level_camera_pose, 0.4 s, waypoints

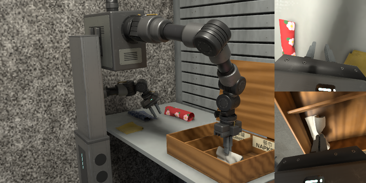R 345 531 1241, 0 100 0, 87 0 49, 3. L 95 558 1931, 43 90 6, -80 41 -45, 30. Base. Camera 639, -1 21 98, 100 6 0
R586633560500600500587500549003 L524639733543590506420541455030 B500500500

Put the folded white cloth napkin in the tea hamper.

R592640564500600500587500549000
